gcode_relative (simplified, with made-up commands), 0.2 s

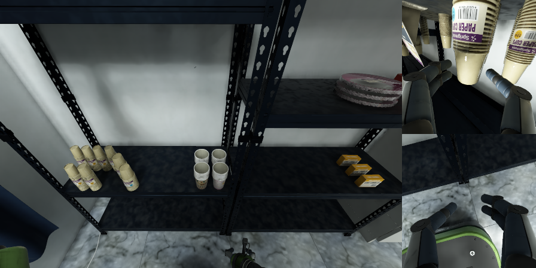R 332 -172 432, 52 -12 -84, -18 -98 3, 44, tips 0 -31 145, 12 30 146, -12 31 146. L 601 433 1445, 77 -64 0, 64 77 0, 63, tips 0 41 146, 12 -39 146, -12 -39 147. Base. Head 0 38. Camera 118 1 1277, 79 0 -62, 0 -100 0

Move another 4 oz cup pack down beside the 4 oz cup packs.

T1 G91 G1 X0.0 Y0.0 Z0.0 A0.0 B0.0 C0.0 S44.4
T2 G91 G1 X4.4 Y-3.5 Z-0.4 A0.0 B0.0 C0.0 S56.1
